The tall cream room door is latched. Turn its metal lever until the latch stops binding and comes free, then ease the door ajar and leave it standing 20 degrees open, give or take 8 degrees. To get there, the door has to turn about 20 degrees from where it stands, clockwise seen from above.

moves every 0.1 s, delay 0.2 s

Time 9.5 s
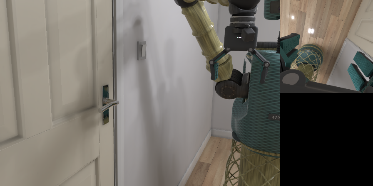C512 R566527433500600500409500541112e546452550

hold
R491502504502500503500
R477505511506500507500
R464508518509500510500e503498500
R455510522511500513500e503498499
R450511524513500514500e506498497
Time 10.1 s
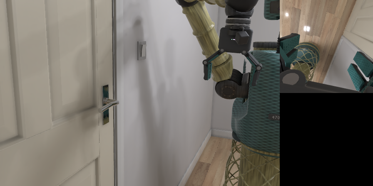C512 R557529437491599507409489540112e547451550

R450510524513501515500e507498495
R451510524513500515500e507498494
R450510525513500516500e507498492
R450511525513500516500e506499491
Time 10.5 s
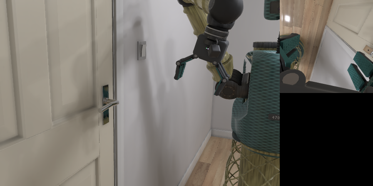C512 R535534447471593524414464536112e549451549

R450511524513500515500e506501489
R450510524514500515500e506502488
R450510524513500516500e505503487
R451510524513500515500e503504486
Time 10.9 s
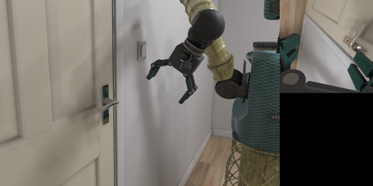C512 R511539459451576543427437526112e551451546

R454509523512500514500e502505485
R460508519511500513500e502505486
R468507516509500511500e501505487
R479504510506499507500e501504492
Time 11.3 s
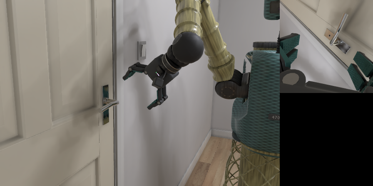C512 R492543467438557554440421515112e551453540

R491502504
R499500501
R501499500500500501500
R501499500500500501463
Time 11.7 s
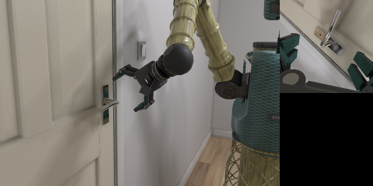C512 R488543469435552556444418512112e551454538

R494504497499499501500
R484511493498496503460
R476517491497494504460
R472519492495493504469e486509499
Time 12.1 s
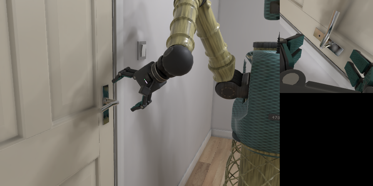C512 R483547467432551552446417511062e551455537

R472519497495492505500e485507504
R474517503495493505492e487505506
R480513504497494503500
R487508504498497501460
